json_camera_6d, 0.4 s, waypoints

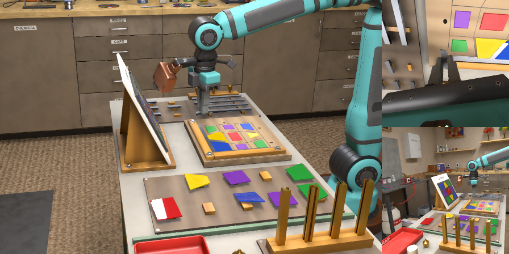R 36 -56 1385, -1 91 42, 48 37 -80, 11. Camera 571, 1 -91 -41
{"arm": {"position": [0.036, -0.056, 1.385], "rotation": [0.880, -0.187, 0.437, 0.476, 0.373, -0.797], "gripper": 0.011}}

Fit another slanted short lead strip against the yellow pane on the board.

{"arm": {"position": [0.067, -0.013, 1.338], "rotation": [0.835, -0.211, 0.508, 0.550, 0.349, -0.759], "gripper": 0.008}}
